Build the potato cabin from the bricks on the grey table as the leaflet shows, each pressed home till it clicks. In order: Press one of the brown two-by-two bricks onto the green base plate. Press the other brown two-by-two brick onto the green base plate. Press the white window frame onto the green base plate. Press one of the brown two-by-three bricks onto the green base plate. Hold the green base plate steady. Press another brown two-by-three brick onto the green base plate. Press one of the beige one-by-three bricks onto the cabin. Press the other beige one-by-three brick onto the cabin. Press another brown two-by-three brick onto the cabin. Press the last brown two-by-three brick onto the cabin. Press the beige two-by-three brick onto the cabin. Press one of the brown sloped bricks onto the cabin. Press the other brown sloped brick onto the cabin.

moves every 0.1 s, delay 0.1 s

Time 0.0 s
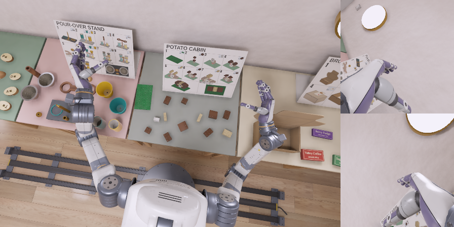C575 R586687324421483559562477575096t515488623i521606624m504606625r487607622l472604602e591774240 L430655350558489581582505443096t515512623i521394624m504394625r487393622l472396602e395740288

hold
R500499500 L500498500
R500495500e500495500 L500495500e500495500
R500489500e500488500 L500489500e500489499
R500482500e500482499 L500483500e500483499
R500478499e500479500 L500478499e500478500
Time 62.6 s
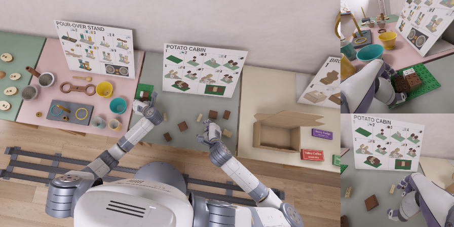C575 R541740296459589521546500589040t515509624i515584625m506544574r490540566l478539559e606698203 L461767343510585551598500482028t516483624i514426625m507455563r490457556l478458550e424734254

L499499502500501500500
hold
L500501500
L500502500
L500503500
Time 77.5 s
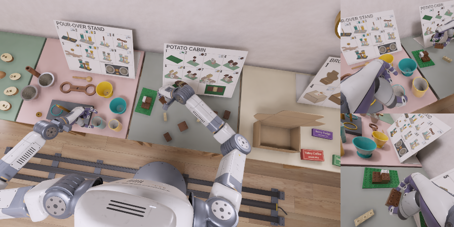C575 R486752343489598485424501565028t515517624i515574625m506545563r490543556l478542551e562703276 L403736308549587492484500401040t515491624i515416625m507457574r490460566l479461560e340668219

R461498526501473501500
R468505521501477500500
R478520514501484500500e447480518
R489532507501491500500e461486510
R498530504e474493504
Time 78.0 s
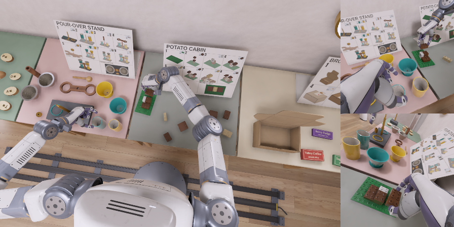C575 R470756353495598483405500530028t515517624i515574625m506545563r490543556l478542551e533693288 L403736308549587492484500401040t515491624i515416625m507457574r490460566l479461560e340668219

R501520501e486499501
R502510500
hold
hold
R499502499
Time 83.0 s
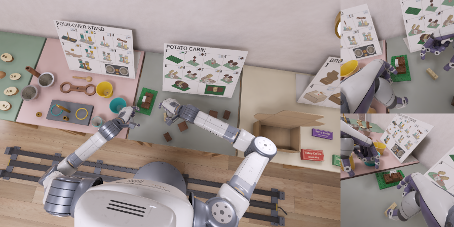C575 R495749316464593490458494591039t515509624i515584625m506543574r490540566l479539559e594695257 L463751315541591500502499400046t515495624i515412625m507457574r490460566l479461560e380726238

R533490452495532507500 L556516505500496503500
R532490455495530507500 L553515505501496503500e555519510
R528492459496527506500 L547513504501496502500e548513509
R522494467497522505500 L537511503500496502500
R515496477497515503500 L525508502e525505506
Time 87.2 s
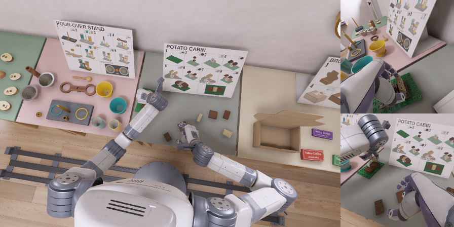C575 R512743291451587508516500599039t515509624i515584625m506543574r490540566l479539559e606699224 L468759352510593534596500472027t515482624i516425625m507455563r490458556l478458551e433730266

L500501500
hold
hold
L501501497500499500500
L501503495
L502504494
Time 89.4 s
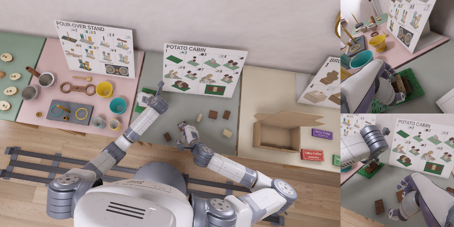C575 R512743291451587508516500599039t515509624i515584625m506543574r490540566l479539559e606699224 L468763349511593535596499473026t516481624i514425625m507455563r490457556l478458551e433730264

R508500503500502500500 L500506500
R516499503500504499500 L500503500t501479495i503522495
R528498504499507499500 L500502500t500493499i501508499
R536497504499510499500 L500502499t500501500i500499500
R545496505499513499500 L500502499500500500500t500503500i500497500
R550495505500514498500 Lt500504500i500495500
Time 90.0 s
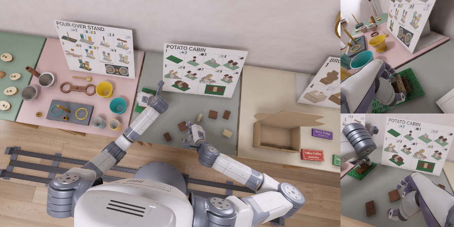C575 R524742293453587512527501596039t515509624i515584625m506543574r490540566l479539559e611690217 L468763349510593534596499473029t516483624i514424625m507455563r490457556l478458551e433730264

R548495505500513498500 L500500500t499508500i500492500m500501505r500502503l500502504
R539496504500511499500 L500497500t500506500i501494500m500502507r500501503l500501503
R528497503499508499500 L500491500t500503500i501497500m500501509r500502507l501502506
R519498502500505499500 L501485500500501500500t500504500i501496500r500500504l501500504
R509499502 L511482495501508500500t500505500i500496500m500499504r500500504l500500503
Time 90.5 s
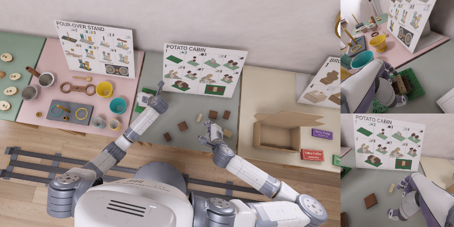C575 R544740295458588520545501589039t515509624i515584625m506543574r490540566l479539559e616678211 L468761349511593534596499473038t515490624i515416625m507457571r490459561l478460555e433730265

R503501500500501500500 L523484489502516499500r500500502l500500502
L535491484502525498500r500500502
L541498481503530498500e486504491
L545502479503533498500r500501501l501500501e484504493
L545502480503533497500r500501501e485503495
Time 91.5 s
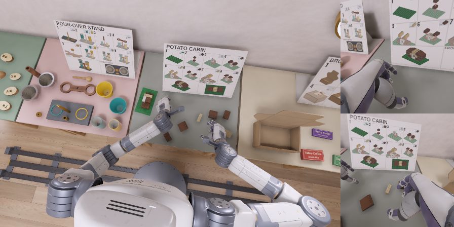C575 R546740295458588521546500589039t515509624i515584625m506543574r490540566l479539559e616677211 L509757331543589514533499406046t515495624i515412625m507456574r490460566l479460559e423732262

L547501482500533495500e499491518
L547501482500533495500e502489522
R500500500 L546502482500533496500e507487525
L542501484500530496500e510486526
L535501487499524496500e511486523
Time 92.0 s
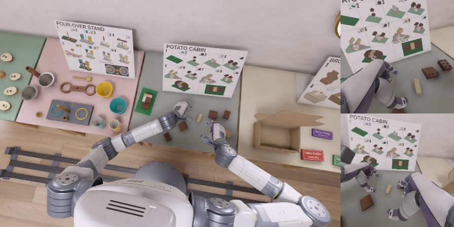C575 R546740295458588521546500589039t515509624i515584625m506543574r490540566l479539559e616677211 L533758320549586487476499403046t515495624i515412625m507456574r490460566l479461560e426726273

L524504492499516497500
L512508497500508498500
R500500500 L503507500500503499500
hold
hold
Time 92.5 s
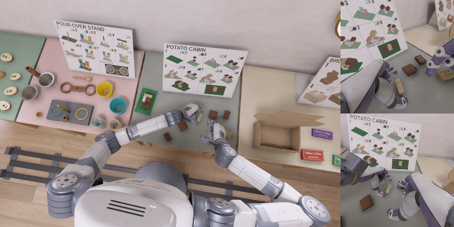C575 R546740295458588521546500589039t515509624i515584625m506543574r490540566l479539559e616677211 L541760317549584476456500410046t515495624i515412625m507456574r490460566l479461560e428724277

hold
hold
L503505503
L505511505t500495500i500504500
L505516506t500494500i500506500m500500499r500500499l500500499
L504518505m499500500r500501500
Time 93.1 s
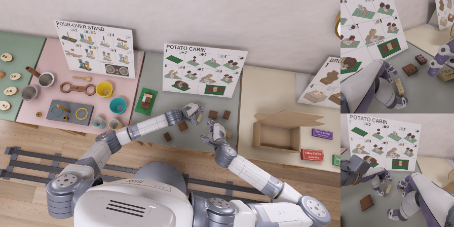C575 R546740295458588521546500589039t515509624i515584625m506543574r490540566l479539559e616677211 L542763318549584476457500410043t515493624i515414625m507456574r490460566l479461560e431723277

L502517503t500495500i500506500r500501500
L500514501t500496500i500505500r500500501
L500507500t500496500i500505500r500499500
Lt500496500i500505500
Lt500496500i500505500l500500501
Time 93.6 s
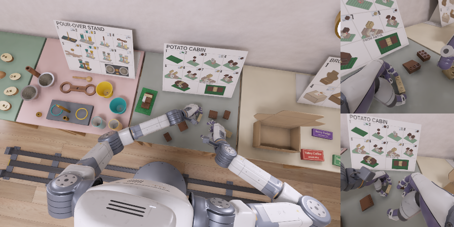C575 R546740295458588521546500589039t515509624i515584625m506543574r490540566l479539559e616677211 L543769319549584476457500410032t515486624i515422625m506456574r490460566l478461559e432724276

L500500500500499501500t500496500i500504500
Lt500499500i500502500
L500499500t501493499i501507499m501500498r500500498l501499498
L499492500t501487499i501513498m501500497r500500497
L497485501500498500500t501485498i502515497m500500497l501499497
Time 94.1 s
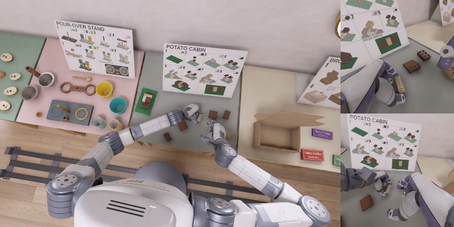C575 R546740295458588521546500589039t515509624i515584625m506543574r490540566l479539559e616677211 L543769319548584477457500410028t515484624i515425625m506456573r490459565l479461559e432724276

L484484503500490500500t501484498i502516497m500500497r500500497l501500497
L468488505500481500500t501484497i502517497m500500497r500500497
L454491507500473500500m500500497r500500497l500500498e476519468
L449491509500468500500i501516497m500500497r500500497l500500498e480518464
L448492510500466500500e485516463
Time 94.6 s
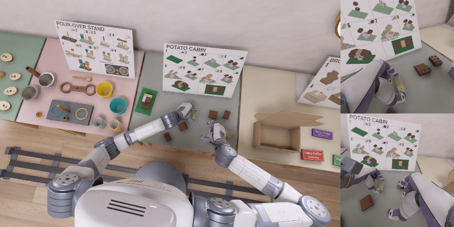C575 R546740295458588521546500589039t515509624i515584625m506543574r490540566l479539559e616677211 L529762322553584491485500401027t515483624i516426625m506456568r490460561l479460555e423731265

L447493510500466500500m500500497r500499497l500499498e490514464
L449493509501467501500e495511468
L448493509500466501500m500500497r500499498l500499498e498508474
L448493509500466500500e496503487
L448493510500466500500m500499498r500499498l500499499e497501493
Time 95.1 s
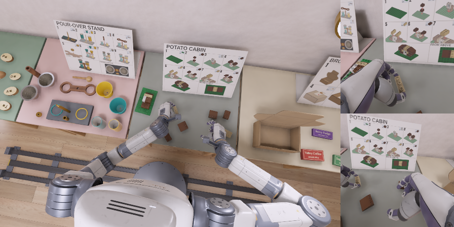C575 R546740295458588521546500589039t515509624i515584625m506543574r490540566l479539559e616677211 L502758328549584523543499410027t515483624i515426625m506456564r490459557l479459552e419735251

L449492511500466501500e498500500
L450493510500466501500e500499504
L450492511500466501500e504499504
L452494511500467501500e509500501
L461502509500473500500e510501500
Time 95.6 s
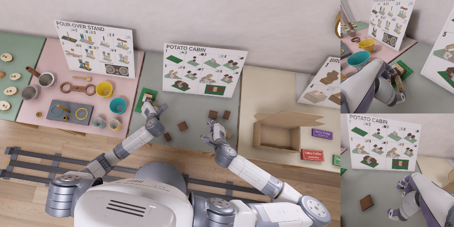C575 R546740295458588521546500589039t515509624i515584625m506543574r490540566l479539559e616677211 L475754334528584546586500449027t515483624i515426625m506455563r490458556l478458551e420735251

L471511507500479500500e507501499
L483517504499488501500
L494516501
L499510500
hold
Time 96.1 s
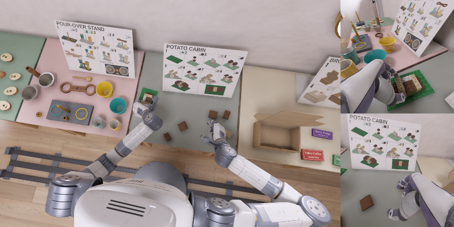C575 R546740295458588521546500589039t515509624i515584625m506543574r490540566l479539559e616677211 L464760337515585551596500472027t515483624i515426625m506455563r490458556l478458551e422736250

L500500500
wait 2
L502503503
L502505505
L502505504
L500504501
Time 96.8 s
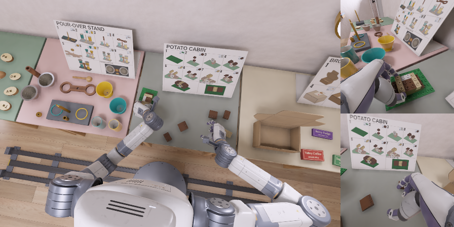C575 R546740295458588521546500589039t515509624i515584625m506543574r490540566l479539559e616677211 L465761338515585551596500472027t515483624i515426625m506455563r490458556l478458551e422736251

L500503500
hold
L500502500
L500503500
hold
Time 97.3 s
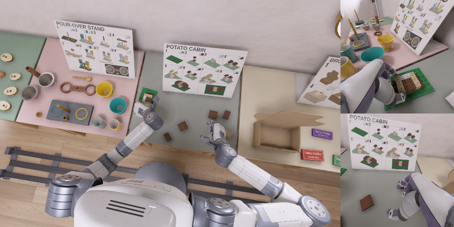C575 R546740295458588521546500589039t515509624i515584625m506543574r490540566l479539559e616677211 L465762338515585551596500472027t515483624i515426625m506455563r490458556l478458551e422736250

hold
L500504500t500476495i503524494r499499500
L500507499t501472493i504528492
L500509499t501470492i504529491
L500510500
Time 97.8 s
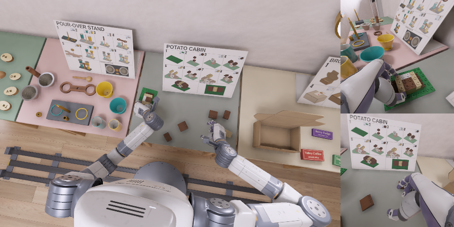C575 R546740295458588521546500589039t515509624i515584625m506543574r490540566l479539559e616677211 L465763338515584552596500472027t516482624i516426625m506455563r490457556l478458551e422736250

L500508500
hold
hold
L500505501
L500503501t500478495i502523494
L500502501t500492499i500508499
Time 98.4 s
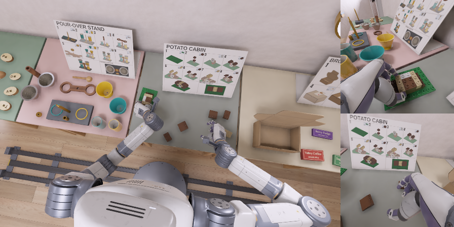C575 R546740295458588521546500589039t515509624i515584625m506543574r490540566l479539559e616677211 L465763338515584552596500472026t516482624i516426625m506455563r490457556l478458551e422736250

L500501501t500501500i500499500
Lt500503500i500497500
Lt500505500i500495500
Lt500507500i500492500m500501505r500501502l500501501
L500497500t499505500i499494500m500502507r500502506l501503503
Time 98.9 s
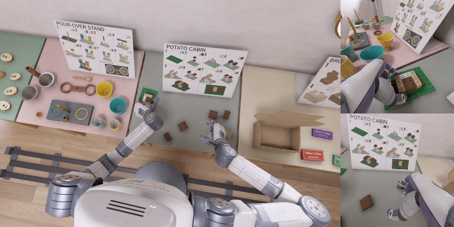C575 R546740295458588521546500589039t515509624i515584625m506543574r490540566l479539559e616677211 L465764338515585551596500472035t516488624i516420625m506456564r490457556l478459552e423736250

L500490500m500502508r500501504l501502505
L502483498500501500500t499504500i499495500m500500506r500501503l500501503
L509483487500506500500t500505500m500499504r500500502l500500502e495500498
L518487473499512500500t500504500i500496500l500500502e490502490
L526495460498518501500r500500502e487503482
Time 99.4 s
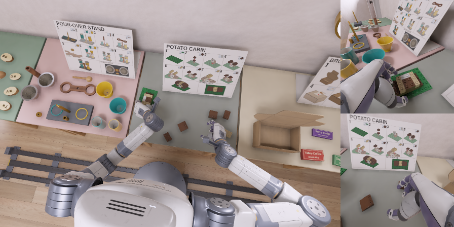C575 R546740295458588521546500589039t515509624i515584625m506543574r490540566l479539559e616677211 L469757333519585549593500464045t515494624i515412626m506456573r490459562l478461556e421736249

L532500453498522502500m500500501r500500502l501500502e487503479
L534504450499523502500r500500502l501500502e487503479
L535505449499523501500r500500502e488502481
L535505450498523501500
L534504451498523501500r500501501l500500501
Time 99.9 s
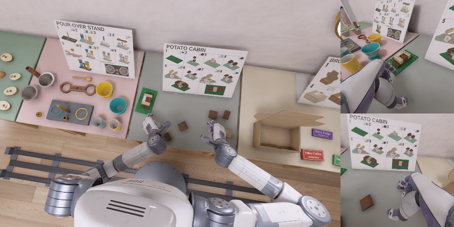C575 R546740295458588521546500589039t515509624i515584625m506543574r490540566l479539559e616677211 L487758307534587536572501431046t515495624i515412625m506456574r490459565l479461559e415737239

L531503456498521501500r500501501
L527503461498519501500e496500494
L520502472499514501500e497500498
L513502483499509500500e498500499
L506501492
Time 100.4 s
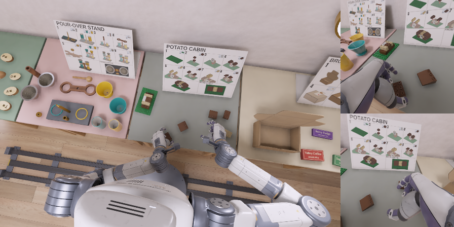C575 R546740295458588521546500589039t515509624i515584625m506543574r490540566l479539559e616677211 L499760289541588524549500413046t515495624i515412625m506456574r490460566l479461560e414737235

L502500497
L500500499
hold
hold
L498505504
L496511507t500495500i500504500
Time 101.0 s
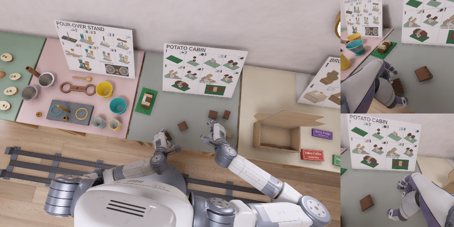C575 R546740295458588521546500589039t515509624i515584625m506543574r490540566l479539559e616677211 L499760289541588523548500413046t515495624i515412625m506456574r490460566l479461560e413737235

L495517508l500500499
L496519506i500504500l501500500
L498518503t500495500i500505500
L499514501
Lt500496500i500505500
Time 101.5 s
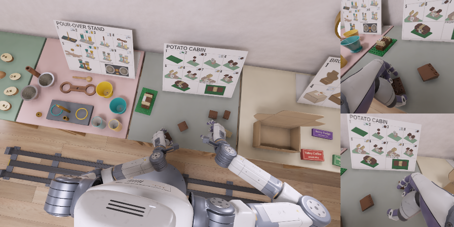C575 R546740295458588521546500589039t515509624i515584625m506543574r490540566l479539559e616677211 L498769292541588523549500413035t515488624i515419626m506456574r490460566l479461560e411737235

L500503500t500497500i500505500
Lt500497500i500505500
Lt500496500i500505500
Lt500496500i500505500
L500498500t500499500i500503500e499500503
L500492500t501493499i501508498m500500498r500500498l500500499e499500504
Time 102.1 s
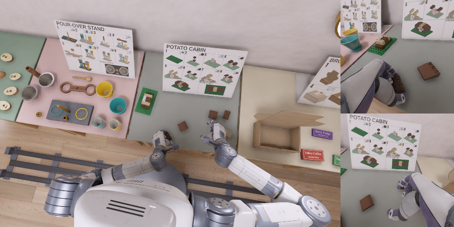C575 R546740295458588521546500589039t515509624i515584625m506543574r490540566l479539559e616677211 L498770292541588523549500413029t515485624i515425626m506456574r490460566l479461560e411737235

L498486502501498500500t501486498i502514497m500500497r500500497l500500497e501500503
L489484513500493500500t501484498i502515497m500500497
L479487526500486500500t501483497i501515497m500500497r500500497l501500497
L470490537500480500500m500500497r500500497l501499497
L466492542500477500500m500500497e508500510
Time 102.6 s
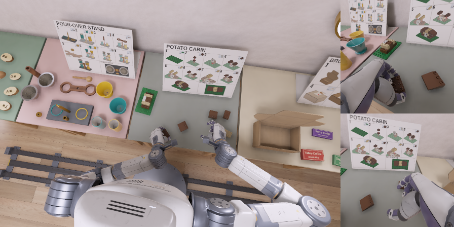C575 R546740295458588521546500589039t515509624i515584625m506543574r490540566l479539559e616677211 L492763299538588528560500420027t515483624i515426625m506456570r490460562l479461556e412737236

L465492544500476500500i502516497m500500497r500500497l500500498e509500514
L465493543500476500500m500500497r500499497l500500498e511499515
L465492544500476501500e514499517
L465493543500477501500m500500497r500499498l500499498e515498520
L468493540500479501500e514498520
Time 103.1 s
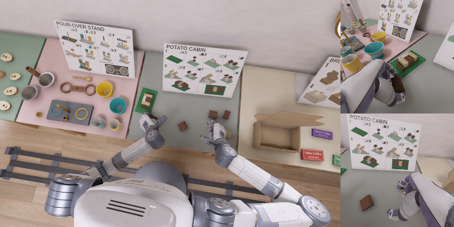C575 R546740295458588521546500589039t515509624i515584625m506543574r490540566l479539559e616677211 L473759321523588541587500451027t515483624i515426625m506456566r490459558l479460553e418737245

L473495533500482500500e512497518
L483501521501488500500m500499498r500499499l500499499e508497512
L492507510501494500500
L498506503
Lr499499499
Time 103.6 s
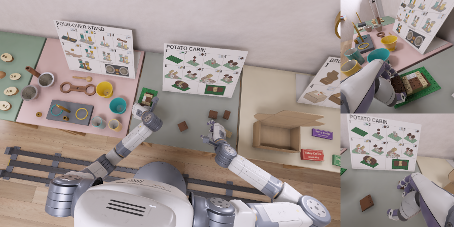C575 R546740295458588521546500589039t515509624i515584625m506543574r490540566l479539559e616677211 L463760334514588546596500472027t515483624i515426625m506455563r490458557l478459551e421736250

L500500500
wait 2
L502502501499500500500
L503504503
L503504503
L501504501
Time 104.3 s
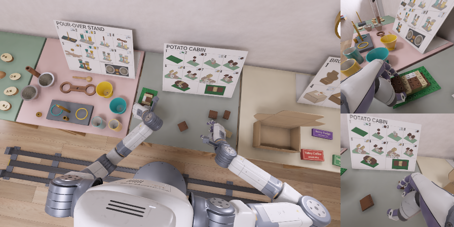C575 R546740295458588521546500589039t515509624i515584625m506543574r490540566l479539559e616677211 L464761334514588545596500472027t515483624i515426625m506455562r490458556l478459551e422736250

L500503500
L500503499
L500503500
L500503500
hold
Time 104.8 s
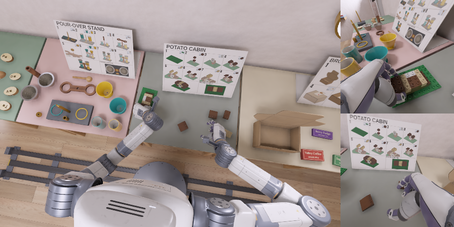C575 R546740295458588521546500589039t515509624i515584625m506543574r490540566l479539559e616677211 L464762334514588545596500472027t515483624i515426625m506455562r490458556l478459551e422736250

hold
L500503500t501477495i503524494m500500501r500499500
L500506500t501472493i503528492
L500508499t502471493i504529492
L499509499
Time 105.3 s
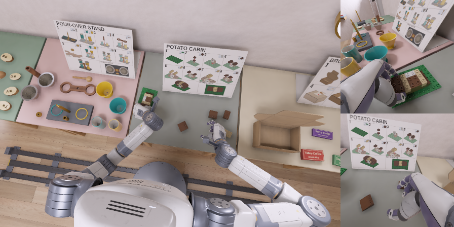C575 R546740295458588521546500589039t515509624i515584625m506543574r490540566l479539559e616677211 L464763334514588546596500472027t515482624i515426625m506455563r490457556l478459551e422736249

L499508500i503529491m500500499
hold
hold
hold
hold
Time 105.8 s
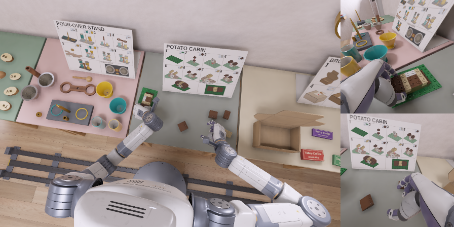C575 R546740295458588521546500589039t515509624i515584625m506543574r490540566l479539559e616677211 L464764334514588546596500471027t516483624i515427625m506455562r490457556l478459551e422736249

R505503505498500496500t500496500i500504500 L500505499
R511506511496499491500 L500503500t500478495i503522495
R519511519493498485500i500504500e497511518 L500502500t500492499i501507499
R526515524490498480500e494516526 L500501500t500501500i500499500
R532519529488497475500e490521533 Lt500503500i500497500
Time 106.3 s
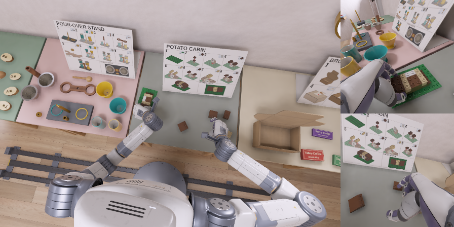C575 R554744301476596513544499590045t515505625i515588625m506543574r490540566l479539559e615682217 L464764334514588545596500471029t516484624i515425625m506455562r490457556l478459551e422736249

R535522532487497472500e486524537 Lt500505500i500496500
R537523534487497470500 Lt499507500i500491500m500501505r500501502l500500503
R536523533487497470500 L500498501t499505500i500493500m500501506r500502506l500501503
R533521529488497473500 L500491500t499502500m500499507r500501505l501502506
R528518525490498478500 L500482500i500498500m500500506
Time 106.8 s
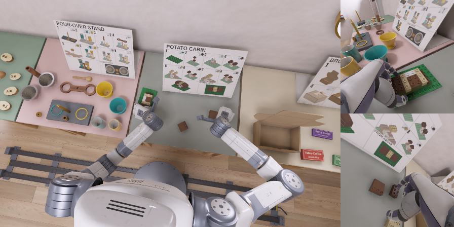C575 R573756317524597490539500592045t515505625i515588625m506543574r490540566l479539559e606693236 L464763334514588545596500472039t515491624i515417625m506456568r490459561l478460555e422736250

R521514518493499483500 L499470499500501500500m500500505r500500502l500500503e498498508
R513510512496499489500 L494461498500504500500m500501504r500500502l500500502e491498510
R506505505498499494500 L478465492500514500500r500500502l500500502e464498499
R502501502 L461473486500525500500r500500502e434495485
L450483481500532500500e412486474
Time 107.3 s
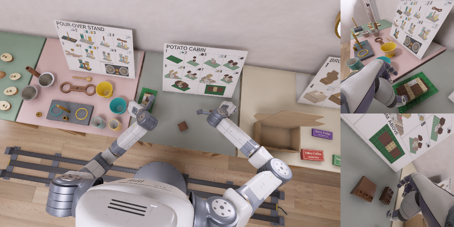C575 R581760322541590483537501593045t515505625i515588625m506543574r490540566l479539559e602696243 L456747331521588542589500455039t515491624i515416625m506457574r490459564l478461559e409735249

R499499499501500500500 L447488480501534499500e402473469
L449491481501534499500r500501501e399455468
L450491481500534499500e400436468
L452491482500532499500e414427465
L453491482500531499500e432424464
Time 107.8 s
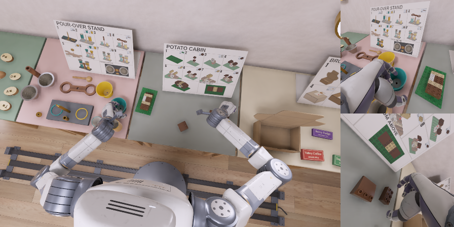C575 R580760322541590484537500593045t515505625i515588625m506543574r490540566l479539559e602696243 L431742321542588523548499413039t515490624i515415625m506457574r490460566l478461559e360710233

L459492485501527499500e448423473
L466493488501523499500e462428484
L470495489500521499500e473436490
L473495490500519499500e482447492
L475495491500517499500e488456494
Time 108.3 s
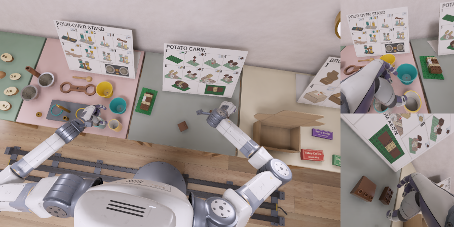C575 R580760322541590484537500593045t515505625i515588625m506543574r490540566l479539559e602696243 L414738313549587504508500400039t515490624i515415625m506457574r490460566l478461559e342676224

L476495492500516499500e493466496
L478496493500514500500e497480494
L482497494500512500500e500494491
L488498496500509500500
L494498498
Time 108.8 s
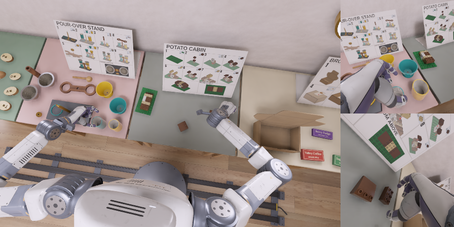C575 R580760322541590484537500593045t515505625i515588625m506543574r490540566l479539559e602696243 L404736309549587493486500401039t515490624i515415625m506457574r490460566l478461559e340667220

hold
L500500499
hold
hold
R501505503
R502510506t500504500i500495500
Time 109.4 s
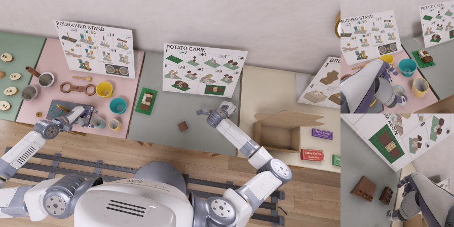C575 R581760322541590484537500593045t515505625i515588625m506543574r490540566l479539559e602696243 L403736309549587492484500401039t515490624i515415625m506457574r490460566l478461559e340667220

R502516506t500503500
R501519505
R500518503t500504500i500494500
R500513501i500494500
R500508500
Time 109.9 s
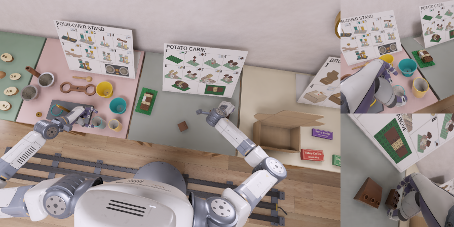C575 R581769324541590483537500593036t515510625i515580625m506543574r490540566l479539559e599699244 L403736309549587492484500401039t515490624i515415625m506457574r490460566l478461559e340667220

Rt500503500i500495500e501498502
Rt500503500i500495500
Rt500503500
Rt500504500i500496500
R500499500t500505500i500496500
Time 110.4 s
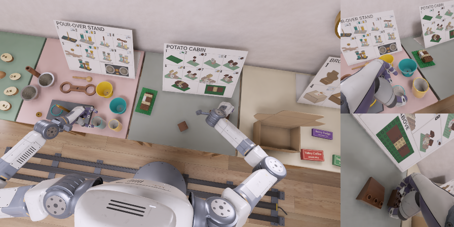C575 R581769324541590484537500593030t515514625i515574625m506543574r490540566l479539559e599699245 L403736309549587492484500401039t515490624i515415625m506457574r490460566l478461559e340667220

R500492500i501495500
R499485501500499500500t501510498i502490498m500500497r500501498l500500498
R488481504500494500500t501516498i502484497r500500497
R473482507500489500500m500500497l501500497
R456486511500482500500t501517497i501484496m500500497r500500497
